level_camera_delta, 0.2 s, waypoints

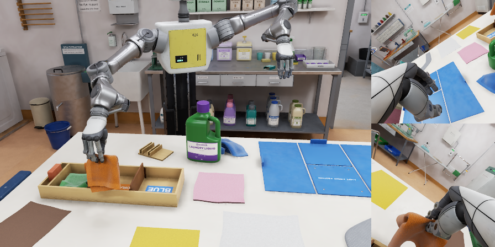R -323 528 942, -3 99 -14, -16 -14 -98, 0, tips 16 37 135, 27 52 135, 6 54 136, -11 52 131. L 448 384 1453, 0 100 0, -2 0 100, 31, tips 15 -27 134, 25 -74 135, 7 -74 135, -11 -74 131. Base. Camera 746, -1 40 92, 100 4 0

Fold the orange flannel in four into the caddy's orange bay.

R500500499500500500500t502523491i495487494m500493495r500500500 L500500500500500500499t500500500m500500500r500500500 B500500500
